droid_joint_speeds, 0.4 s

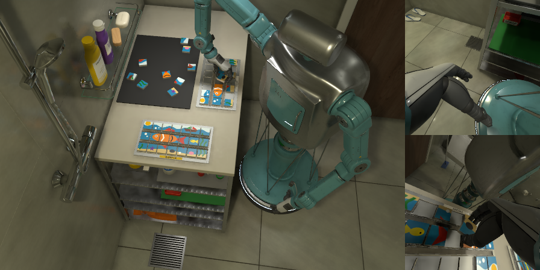R joints -19 138 -41 133 2 35 12, 186 -363 864, 0 0 -100, -39 92 0, 36, tips 15 21 124, 22 71 126, 5 72 125. L joints -8 18 -16 68 52 -36 1, 213 190 472, -42 -51 -75, -87 -3 50, 96, tips 15 12 123, 21 -106 124, 4 -106 125. Torso joints 262. Base. Camera 954 572 2219, -31 -44 -84, -82 57 0

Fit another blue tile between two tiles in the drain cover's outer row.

[-0.08, 0.00, 0.17, 0.26, -0.83, -0.19, 0.27, 0.78, 0.000, 0.000, 0.000, 0.000, 0.000, 0.000, 0.000, 0.000, 0.000, -0.01, 0.01, 0.00, 0.03, -0.02, -0.01, 0.02, 0.00, 0.000, 0.000, 0.000, 0.000, 0.000, 0.000, 0.000, 0.000, 0.000, -0.004, 0.000, 0.000, 0.000]
